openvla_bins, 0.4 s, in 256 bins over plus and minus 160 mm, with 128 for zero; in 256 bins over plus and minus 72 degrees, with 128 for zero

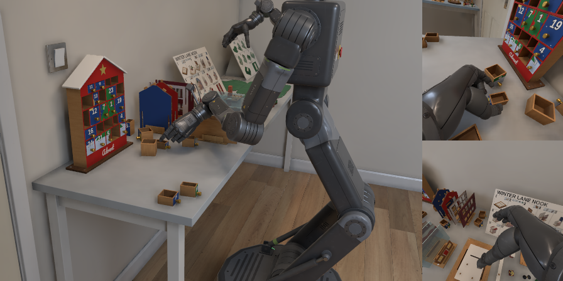R 117 -446 1893, -20 97 -14, -94 -15 32, 96, tips 15 -12 123, 21 106 124, 4 106 125, -13 107 122, -28 104 102. L -173 -16 1547, -69 54 48, 35 -32 88, 28, tips 15 -17 124, 15 -77 126, 6 -43 74, -10 -40 66, -22 -39 59. Base. Camera 587, 3 -93 -35

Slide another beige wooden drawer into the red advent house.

128 128 128 128 128 128 255 128 128 128 128 128 128 128 128 128 128 128 128 128 128 128 128 141 133 128 128 128 50 128 124 128 128 134 128 128 128 128 128 128 128 128 128 128 128 128 128
